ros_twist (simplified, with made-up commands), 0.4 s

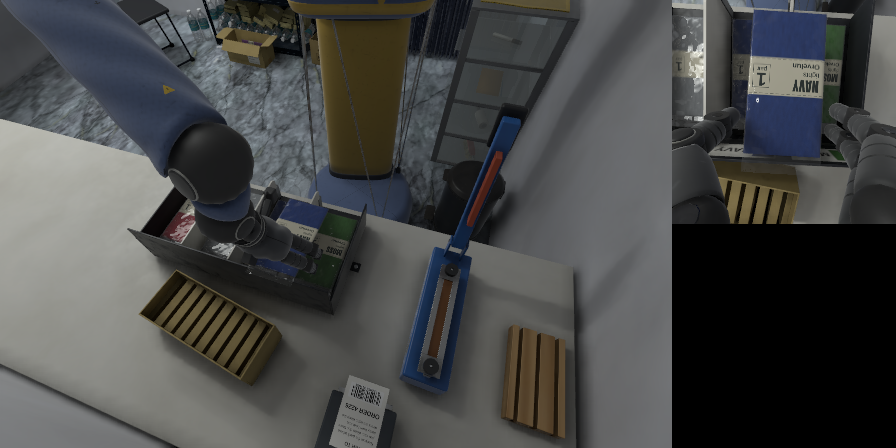R 769 -130 136, -30 6 -95, 25 97 -1, 114, tips 0 -69 177, 15 67 178, -15 67 178. Base. Camera 1087 39 756, -53 -9 -84, -9 100 -5

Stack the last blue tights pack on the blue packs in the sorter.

twist: {linear: {x: -0.058, y: 0.018, z: 0.051}, angular: {x: -0.05, y: -0.22, z: 0.00}}
gripper: {position: 0.115}
thumb: {thumb_x: 0.000, thumb_y: 0.000, thumb_z: 0.000}
index: {index_x: 0.000, index_y: 0.000, index_z: 0.000}
middle: {middle_x: 0.000, middle_y: 0.000, middle_z: 0.000}
cmd_vel: {linear: {x: 0.000, y: 0.000}, angular: {z: 0.000}}
